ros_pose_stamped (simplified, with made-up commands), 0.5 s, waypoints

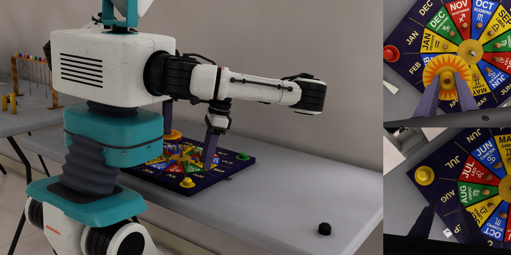R 284 -156 67, -12 13 -98, 71 70 0, 45. L 364 79 107, 0 1 -100, -62 -79 0, 31. Base. Camera -773 -906 573, 76 58 -29, 62 -79 4
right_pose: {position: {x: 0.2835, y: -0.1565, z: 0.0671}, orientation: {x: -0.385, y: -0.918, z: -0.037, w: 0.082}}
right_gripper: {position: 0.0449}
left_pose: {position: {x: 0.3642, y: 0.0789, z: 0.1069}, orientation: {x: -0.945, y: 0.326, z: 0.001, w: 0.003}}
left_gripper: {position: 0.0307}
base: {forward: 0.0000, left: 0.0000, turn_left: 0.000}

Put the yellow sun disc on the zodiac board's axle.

right_pose: {position: {x: 0.2886, y: -0.2817, z: 0.0666}, orientation: {x: -0.373, y: -0.926, z: -0.023, w: 0.058}}
left_pose: {position: {x: 0.3527, y: 0.0014, z: 0.0984}, orientation: {x: -0.945, y: 0.327, z: 0.000, w: 0.002}}
left_gripper: {position: 0.0211}
base: {forward: -0.0001, left: 0.0000, turn_left: 0.000}
